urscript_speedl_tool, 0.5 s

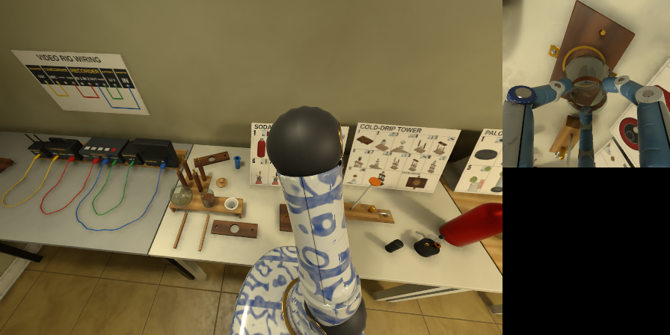R 222 657 352, 0 100 1, 18 -1 98, 42, tips 0 -28 146, 26 15 146, -25 14 146. Base. Camera 1601, 0 77 64, 100 0 0

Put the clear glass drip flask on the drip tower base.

speedl(in_tool([-0.002, -0.008, 0.033, 0.00, 0.00, 0.00]), a=5)
rq_move(206)
set_thumb([0.000, 0.000, 0.000])
set_index([0.000, 0.000, 0.000])
set_middle([0.001, 0.002, 0.001])
set_base([0.000, 0.000, 0.000])
